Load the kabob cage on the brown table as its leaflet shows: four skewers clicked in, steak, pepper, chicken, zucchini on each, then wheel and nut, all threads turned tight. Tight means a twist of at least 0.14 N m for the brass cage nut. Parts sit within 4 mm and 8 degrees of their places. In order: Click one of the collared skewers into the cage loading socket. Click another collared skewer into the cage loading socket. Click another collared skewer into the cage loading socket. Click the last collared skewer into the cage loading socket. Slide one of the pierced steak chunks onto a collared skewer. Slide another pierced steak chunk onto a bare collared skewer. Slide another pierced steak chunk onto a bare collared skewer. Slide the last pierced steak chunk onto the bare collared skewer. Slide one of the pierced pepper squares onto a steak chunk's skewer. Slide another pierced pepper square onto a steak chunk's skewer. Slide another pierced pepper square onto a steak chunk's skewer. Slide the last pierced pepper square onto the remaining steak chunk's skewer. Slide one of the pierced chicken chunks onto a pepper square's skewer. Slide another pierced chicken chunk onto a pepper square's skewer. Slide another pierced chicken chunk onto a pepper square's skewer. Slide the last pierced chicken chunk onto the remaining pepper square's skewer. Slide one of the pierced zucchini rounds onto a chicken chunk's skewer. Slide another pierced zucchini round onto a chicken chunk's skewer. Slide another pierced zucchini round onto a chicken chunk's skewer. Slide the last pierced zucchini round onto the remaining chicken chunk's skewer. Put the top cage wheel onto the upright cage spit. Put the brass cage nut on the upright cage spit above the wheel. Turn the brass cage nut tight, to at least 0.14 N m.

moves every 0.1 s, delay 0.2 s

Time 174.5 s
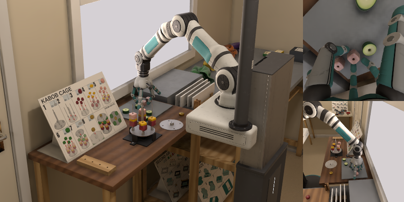C523 R492751830500600500413500549043t500471647i611464631m518524646r483523646l387463629e541627764

Rt500505500m498497500r503496500
Rt500505500m498497500r503496500
Rt500500499m498497501r500499500
Rt500499499m498497500
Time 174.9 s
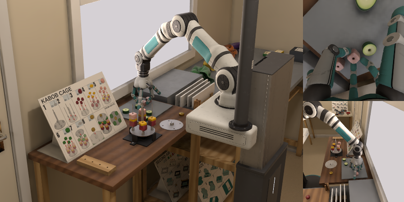C523 R492751830500600500413500549033t500477647i611464631m515521646r486519647l387463629e541627764

Rm497496500r500500499
Rm497496500
Rm500499500r501499500
Rt500503499i500500499m499499499r502497499l502501502
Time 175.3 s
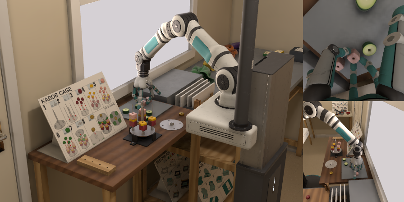C523 R492751830500600500413500549031t500476646i611464631m513518647r486519647l387463629e541627764

R501497499i498501501l505502504
R501485499i498501502m499498499l505502505
R500471500l506502505
R500461499i501500499
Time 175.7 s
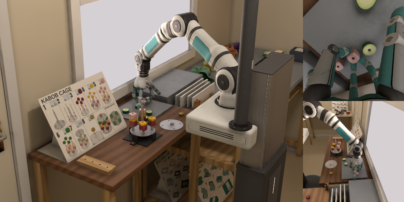C523 R492750830500600500413500549030t500476646i608465634m512517647r487518647l390464632e541626764

R501457498l502500501
R501453491500497500500l502500501
R501452482500494500500
R501457471500491500500
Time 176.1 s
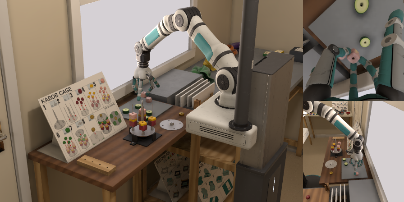C523 R492733829500600500413500549029t500476646i606466636m513517647r487518647l395466635e545616758

R501464462499487500500
R500471455499485500500
R500476451500484500500
R501481449500483500500
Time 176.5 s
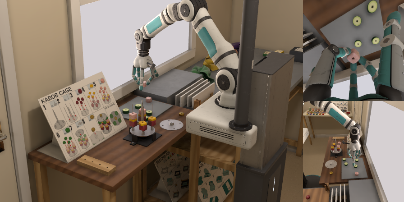C523 R492716816500600500406500534029t500476646i605466636m513517647r487518647l396466636e550602745

R501484448499483499500
R501486448499483499500
R501488448499482500500
R501491447499482500500
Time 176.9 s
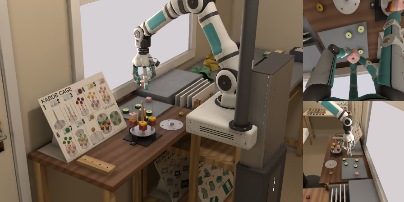C523 R492708793500600501400500509029t500476646i605466636m513517647r487518647l396466636e556591731

R501493447499482500500
R501494447499482500500
R501494447499482500500
R501495447499482500500
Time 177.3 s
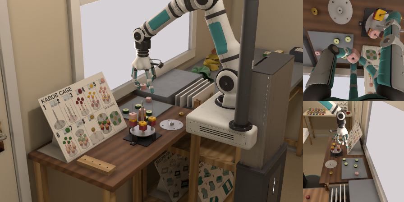C523 R492704770500600501402500481029t500476646i605466636m513517647r487518647l396466636e563586718

R501496447499482500500
R501498448499483500500
R502499451499484500500
R502499461499487500500
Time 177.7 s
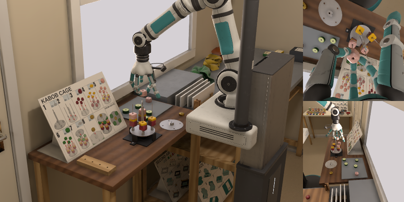C523 R492703746500600501411500455029t500476646i605466636m513517647r487518647l396466636e569583709

R501499473499491500500
R501499487499495500500
R501500497
hold
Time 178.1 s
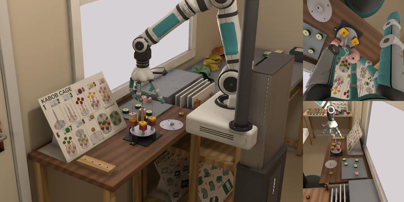C523 R492703731500600500420500440029t500476646i605466636m513517647r487518647l396466636e572582706

hold
Ri503499498r500497499
hold
hold
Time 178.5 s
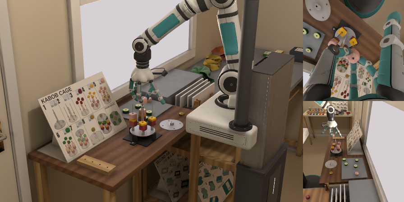C523 R492703731500600500420500440029t500476646i605466636m513517647r487518647l396466636e572582706

R502499501
hold
hold
hold
